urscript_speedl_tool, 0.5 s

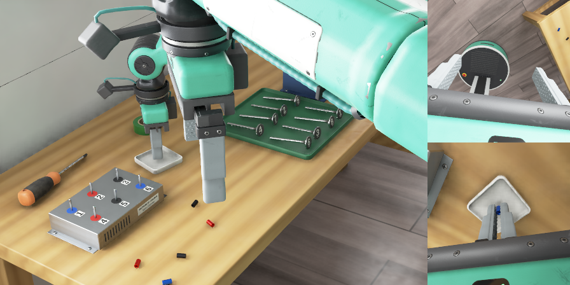R -145 741 1249, 0 100 0, -18 0 98, 7. L -25 371 612, 0 100 0, -18 0 98, 110. Camera 1528, -2 50 86, 100 4 0

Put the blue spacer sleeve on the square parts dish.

speedl(in_tool([0.001, -0.001, 0.009, 0.00, 0.00, 0.00]), a=5) # right
rq_move(255) # right
speedl(in_tool([0.000, 0.000, 0.000, 0.00, 0.00, 0.00]), a=5) # left
rq_move(0) # left
